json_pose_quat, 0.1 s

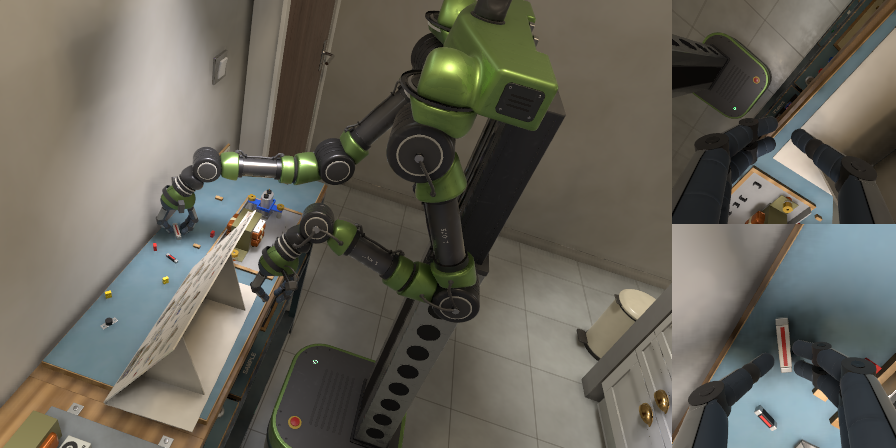R 641 60 51, 4 -5 -100, -77 -64 0, 19, tips 0 -19 146, 12 17 147, -12 17 146. L 290 263 140, 0 -1 -100, 82 57 0, 14, tips 0 16 145, 12 -15 146, -12 -15 147. Base. Camera 132 1035 1021, 6 -78 -62, -95 -24 21
{"right": {"position": [0.641, 0.060, 0.051], "rotation": [0.015, 0.904, -0.426, 0.031], "gripper": 0.019, "thumb": [0.000, -0.019, 0.146], "index": [0.012, 0.017, 0.147], "middle": [-0.012, 0.017, 0.146]}, "left": {"position": [0.290, 0.263, 0.140], "rotation": [0.004, 0.461, 0.887, -0.003], "gripper": 0.014, "thumb": [0.000, 0.016, 0.145], "index": [0.012, -0.015, 0.146], "middle": [-0.012, -0.015, 0.147]}, "base": [0.000, 0.000, 0.000]}

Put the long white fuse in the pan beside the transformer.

{"right": {"position": [0.639, 0.060, 0.039], "thumb": [0.000, -0.019, 0.145], "middle": [-0.012, 0.017, 0.147]}, "left": {"position": [0.291, 0.263, 0.140], "index": [0.012, -0.015, 0.147], "middle": [-0.012, -0.016, 0.147]}}
